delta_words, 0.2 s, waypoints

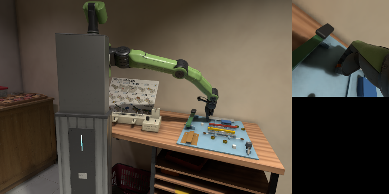R 451 388 1227, 0 100 0, 33 0 95, 4, tips 15 33 125, 16 60 126, 6 44 74, -10 40 66. Base. Camera 1235, 1 20 98, 100 -4 0

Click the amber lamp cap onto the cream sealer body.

R up 21 away 1 ccw 1 tipleft 3 close 4t500506498i500495498m500500497r500500497 B500500500
